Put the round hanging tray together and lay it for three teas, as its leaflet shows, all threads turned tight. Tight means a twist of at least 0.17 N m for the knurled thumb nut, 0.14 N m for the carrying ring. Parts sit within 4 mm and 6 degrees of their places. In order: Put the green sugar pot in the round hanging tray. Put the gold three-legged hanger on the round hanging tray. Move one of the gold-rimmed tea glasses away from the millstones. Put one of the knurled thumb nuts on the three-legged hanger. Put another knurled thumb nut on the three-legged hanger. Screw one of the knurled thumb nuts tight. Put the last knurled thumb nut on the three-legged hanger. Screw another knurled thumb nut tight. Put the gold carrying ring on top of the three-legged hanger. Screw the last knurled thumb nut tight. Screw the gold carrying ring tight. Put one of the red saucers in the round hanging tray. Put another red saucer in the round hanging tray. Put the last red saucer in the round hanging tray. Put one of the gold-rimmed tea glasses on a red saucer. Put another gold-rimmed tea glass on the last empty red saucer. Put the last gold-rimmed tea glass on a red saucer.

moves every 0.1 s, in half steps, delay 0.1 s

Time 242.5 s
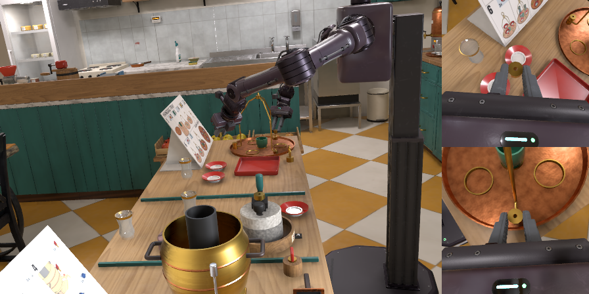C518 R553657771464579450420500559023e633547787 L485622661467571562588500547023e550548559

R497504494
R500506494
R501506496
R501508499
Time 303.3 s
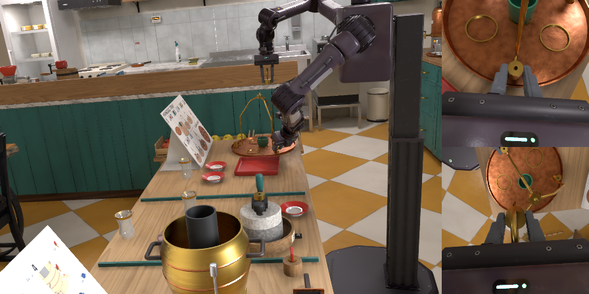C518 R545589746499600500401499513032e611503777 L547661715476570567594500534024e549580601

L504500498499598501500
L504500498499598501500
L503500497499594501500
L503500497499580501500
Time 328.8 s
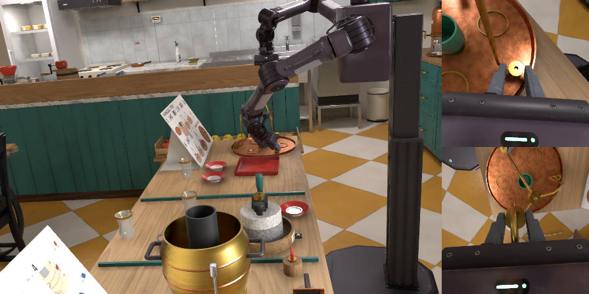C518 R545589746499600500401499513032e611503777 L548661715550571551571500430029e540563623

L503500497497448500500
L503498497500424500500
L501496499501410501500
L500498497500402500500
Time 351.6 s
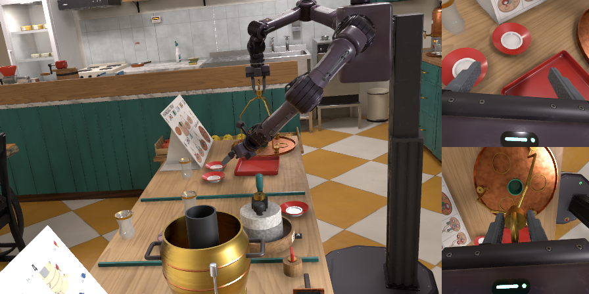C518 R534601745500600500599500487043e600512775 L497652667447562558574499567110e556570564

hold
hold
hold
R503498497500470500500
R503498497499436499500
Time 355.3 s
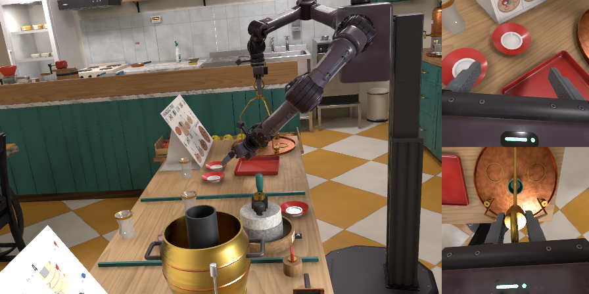C518 R535601745500600500515500599032e600511774 L497652667447562558574499567110e556570564

R503498500500614500500
R503498500500614500500e494502497
R503498500500614500500e493496493
R503498500500612500500
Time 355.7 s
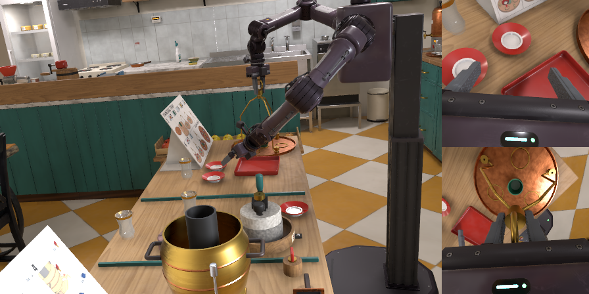C518 R535601745500600500585500552032e600511774 L497652667447562558574499567110e556570564

R503498500500596500500e490508496
R503498500500572500532e491492492
R503498500500540500500
hold
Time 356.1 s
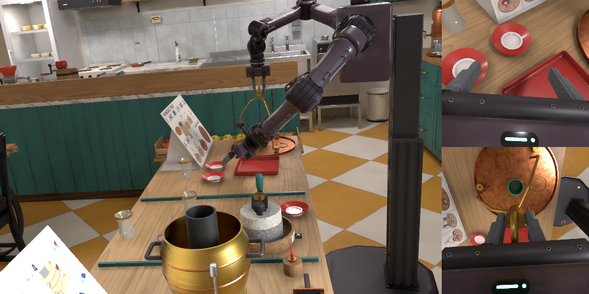C518 R534601745500600500600500491032e600510774 L497652667447562558574499567110e556570564

R503498500500502500500
hold
hold
hold
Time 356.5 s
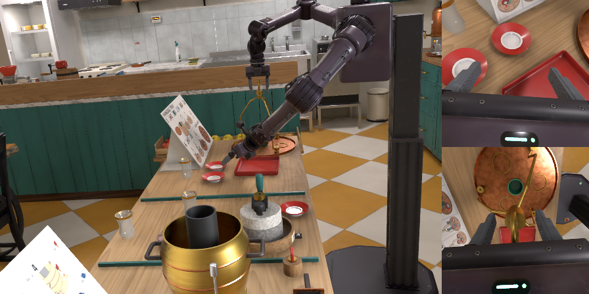C518 R535601745500600500599500488064e600510774 L497652667447562558574499567110e556570564

hold
R503498500501472499500
R501498501501440499500e491486489
R501498501500412500500
R503498500500394500500
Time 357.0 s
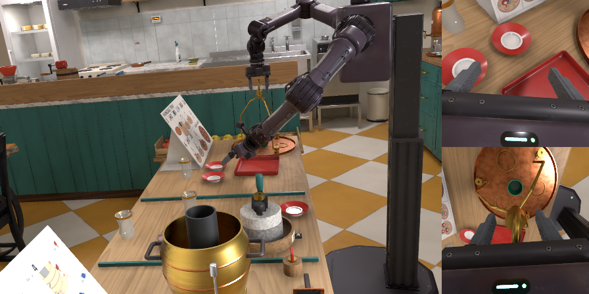C518 R534601745500600500598500519064e599509773 L497652667447562558574499567110e556570564

R504500498500388500500e495480487
R503498500500386500500
R503498500500386500500e494498495
R501498499499386499500
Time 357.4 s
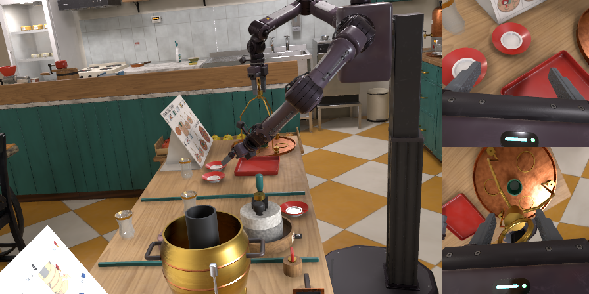C518 R535601745500600501550499587064e599505771 L497652667447562558574499567110e556570564

R503500500499386499500e494502497
R501498499499386501500
R503500500499386501500e497500497
R503498500500386500500e494504497
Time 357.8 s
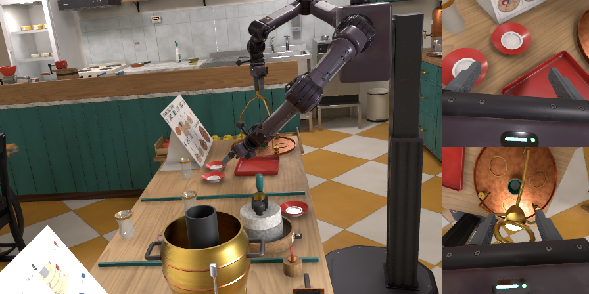C518 R534601745500600500466500594064e599504771 L497652667447562558574499567110e556570564

R503498500500386500500
R503498500500390500500e494504497
R503498500500406500500
R503500500500428500461
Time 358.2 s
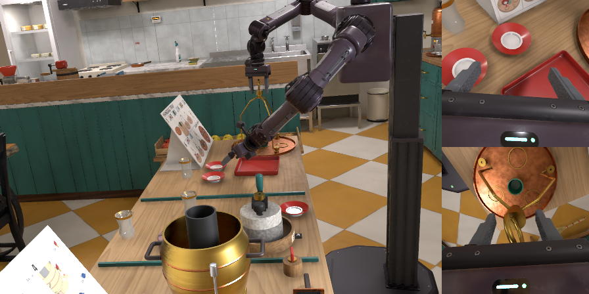C518 R535601745500600500407500537064e599505771 L497652667447562558574499567110e556570564

R501498499500458500500
hold
hold
hold
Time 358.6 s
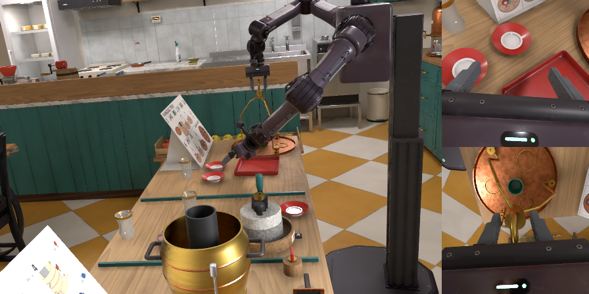C518 R534601745500600500401500512040e599504771 L497652667447562558574499567110e556570564

hold
R503500500500506500500
R503500500500530500500
R503500500500558500490
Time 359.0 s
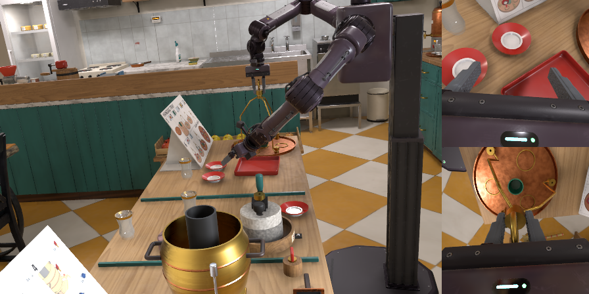C518 R535601745501600500401501517032e599504771 L497652667447562558574499567110e556570564

R503500500500586500500
R503500500500604500500
R503500500501612501500
R503498500501614501500e496516504
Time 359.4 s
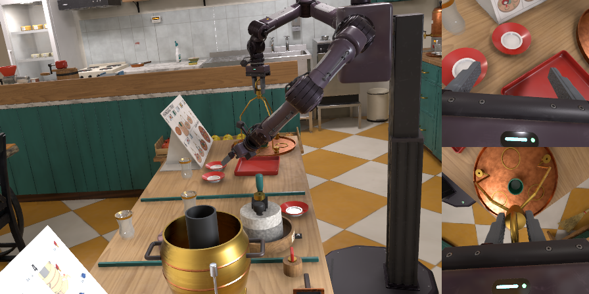C518 R535601745501600500434500575032e599508773 L497652667447562558574499567110e556570564

R503498500501614501500
R501498501501614501500
R501498501501614501500e493500496
R501498501501614501500
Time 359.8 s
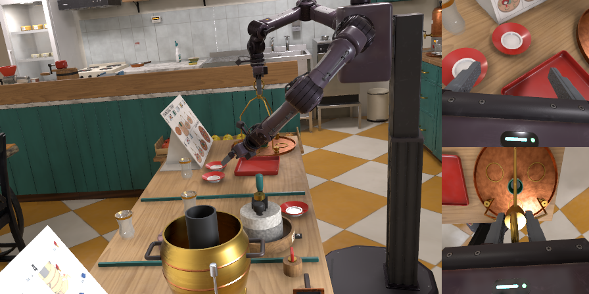C518 R535601745500600500515500599032e600512774 L497652667447562558574499567110e556570564

R501498501503614500500e494496495
R501498501501614499500e494490492
R501498501501614499500
R501498501501612499500e493502496
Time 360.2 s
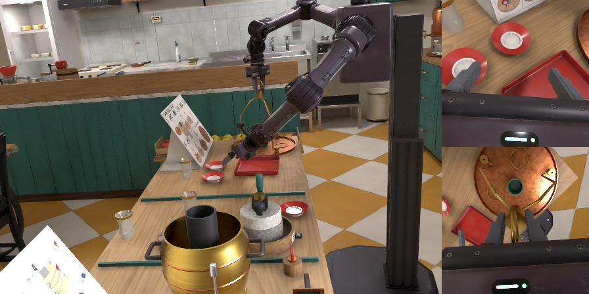C518 R535601745500600500585500552032e600510774 L497652667447562558574499567110e556570564

R501498501501596499500e493494493
R501498501501572499532
R503498503501540499500
hold
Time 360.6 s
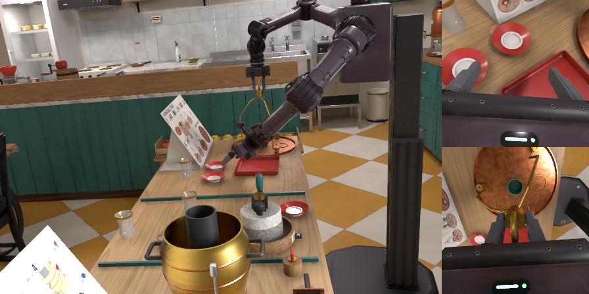C518 R534601745500600500600500490032e600511774 L497652667447562558574499567110e556570564

R503498503501502499500
R503498500
hold
hold
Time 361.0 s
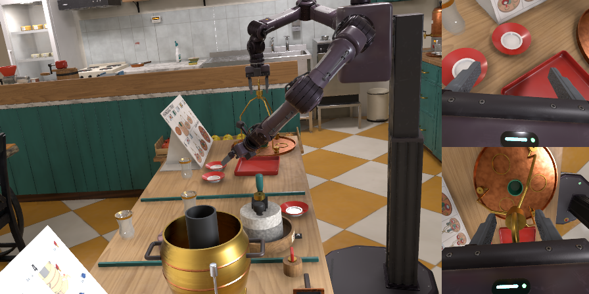C518 R534601745501600500599499487064e599511774 L497652667447562558574499567110e556570564

hold
hold
hold
R503498500499470501500
R503498500500438503500e501486496
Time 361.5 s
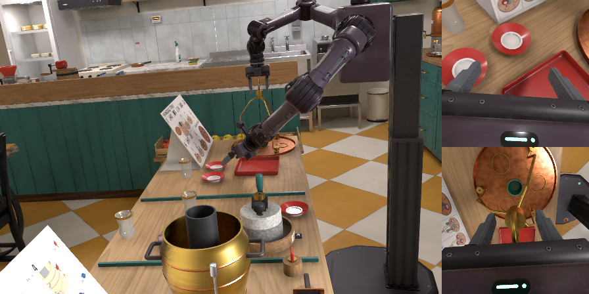C518 R534601745501600500600499491064e599511774 L497652667447562558574499567110e556570564

R503500500500414503500
R503498500500396500500
R503498500500388500500
R501498499500386500500e494478486
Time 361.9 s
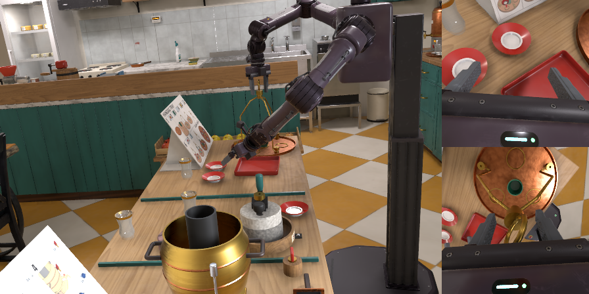C518 R535601745500600500582500557064e600508773 L497652667447562558574499567110e556570564

R503500500501386501500
R503498500501386501500e496496496
R503498500500386500500
R503500500500386500500e494504497
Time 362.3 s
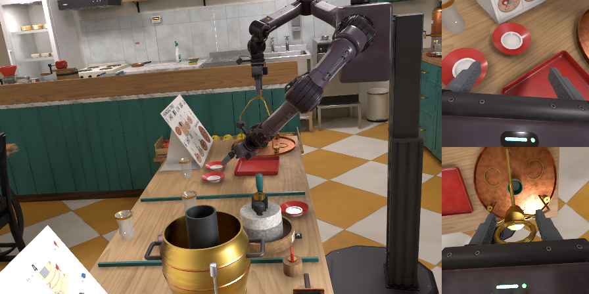C518 R535601745500600500509500600064e600505772 L497652667447562558574499567110e556570564

R501498499500386500500
R503498500500386500500e494504497
R503498500500386500500
R503500500500390500500e493500496
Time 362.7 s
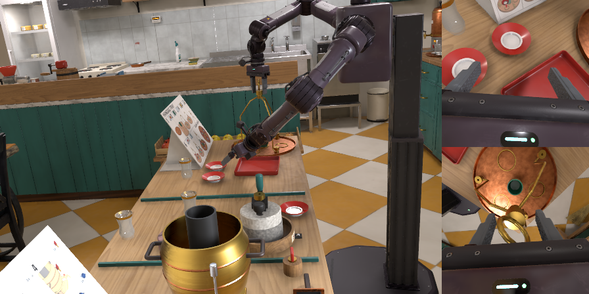C518 R535601745500600500429500571064e600505772 L497652667447562558574499567110e556570564

R501498499501406501500e494508500
R503498500501428501461
R503500500500458500500
hold
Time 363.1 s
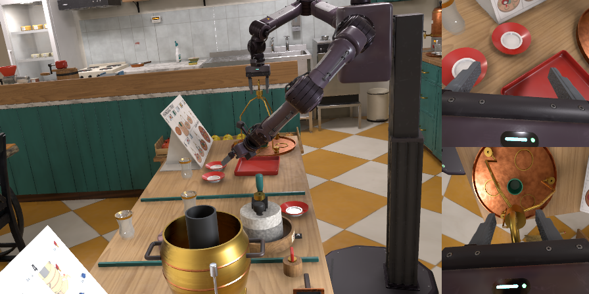C518 R535601745499600500401499515064e600505772 L497652667447562558574499567110e556570564

hold
hold
hold
hold
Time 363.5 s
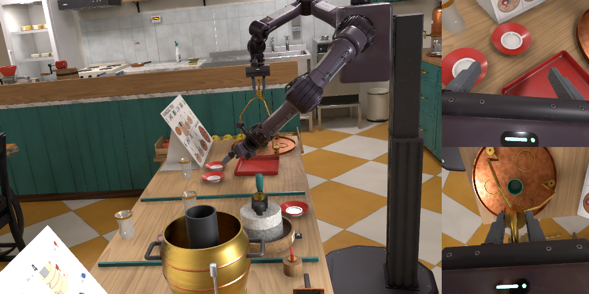C518 R534601745500600500401500512032e600505772 L497652667447562558574499567110e556570564

hold
R503498500500504500500
R503498500500530500490
R503498500500558500500
R503498500500586500500
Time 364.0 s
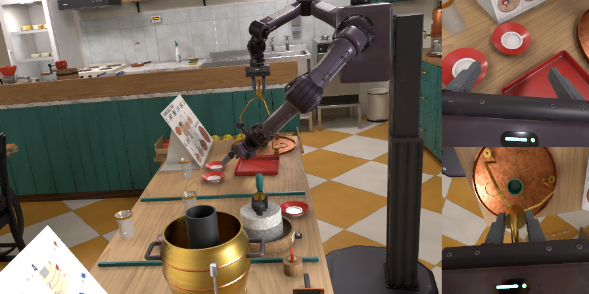C518 R535601745500600500404500528032e600506772 L497652667447562558574499567110e556570564

R503498500500606500500
R501498499500612500500
R501498499499614501500
R500498500499614501500e497512503
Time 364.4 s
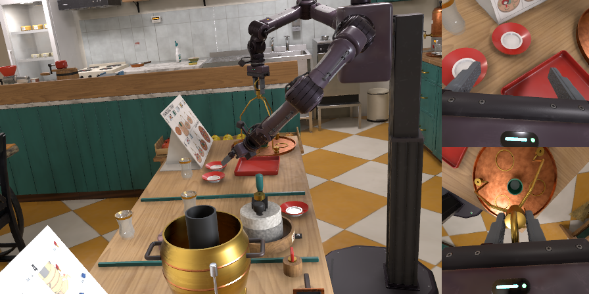C518 R535601745500600500452500588032e600510774 L497652667447562558574499567110e556570564

R501498501500614500500e496496496
R501498501500614500500
R501498501499614501500e496502499
R501496501499614501500e497490494
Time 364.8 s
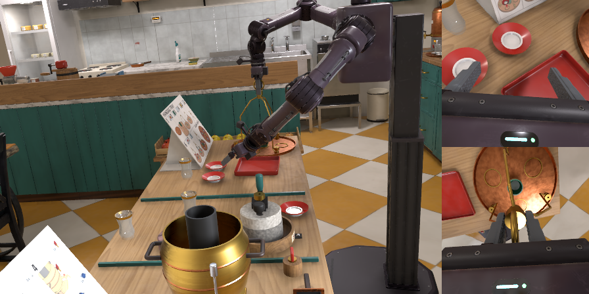C518 R535601745500600500537500593032e600512774 L497652666447562558574499567110e556570564

R501496501499614501500
R501496501499614501500e496504499
R501496501499612501500e496496496
R501496501500596500500
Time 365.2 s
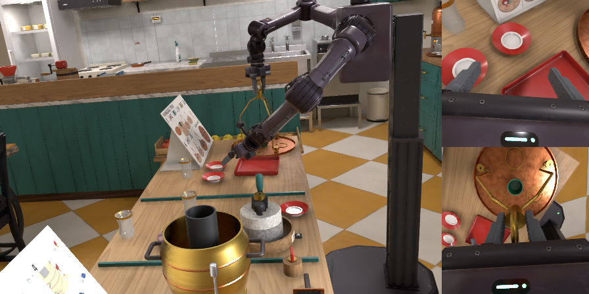C518 R534601745500600500595500532032e600511774 L497652667447562558574499567110e556570564

R503496500500572500532
R504496501499540501500
hold
R504496501500502500500
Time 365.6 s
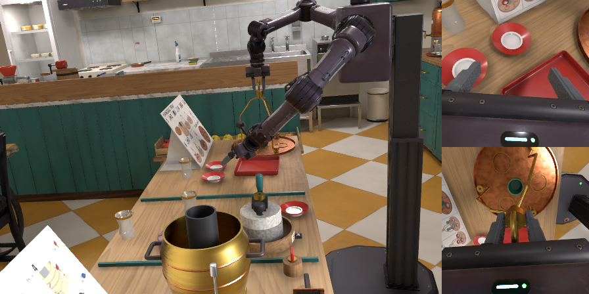C518 R534601745500600500599500488032e600512775 L497652667447562558574499567110e556570564

hold
hold
R501500499
hold
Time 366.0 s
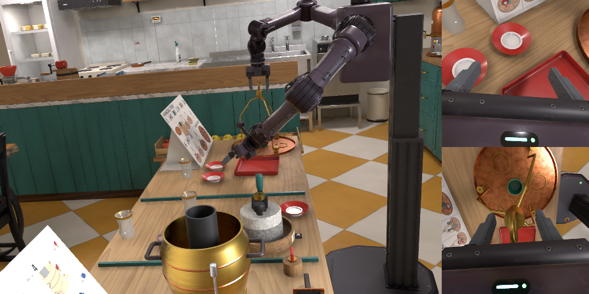C518 R535601745500600500599500487064e600512775 L497652667447562558574499567110e556570564

hold
hold
hold
R504498498500472500500
R504498498500442500500e493486490
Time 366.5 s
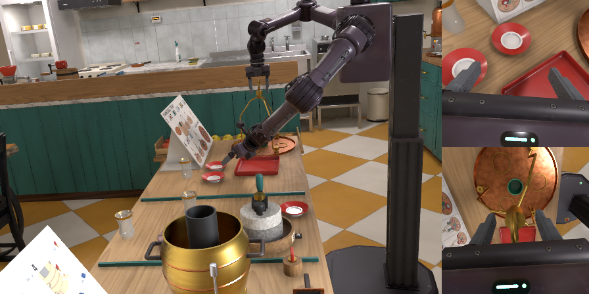C518 R535601745500600500599500488064e600512775 L497652667447562558574499567110e556570564

R501498499501420501500
R501498499501404501500
R503500500501396499500
R503498500501394499500e492482488
